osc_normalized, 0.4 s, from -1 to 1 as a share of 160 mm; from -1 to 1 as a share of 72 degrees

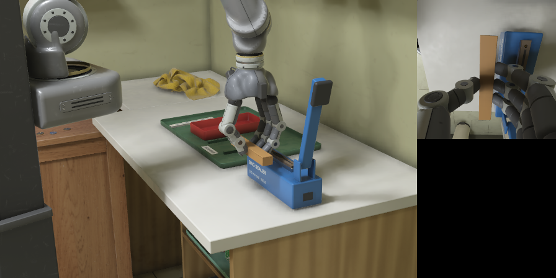R 400 -207 115, 1 0 -100, 96 -26 0, 17, tips 0 -21 175, 30 19 178, 0 19 178, -30 20 178. Camera -497 -1236 590, 57 76 -32, 79 -61 -3

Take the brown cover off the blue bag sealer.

[-0.261, 0.071, -0.317, 0.000, 0.000, 0.000, 0.97, 0.000, 0.000, 0.000, 0.000, 0.000, 0.000, 0.000, 0.000, 0.000, 0.000, 0.000, 0.000]
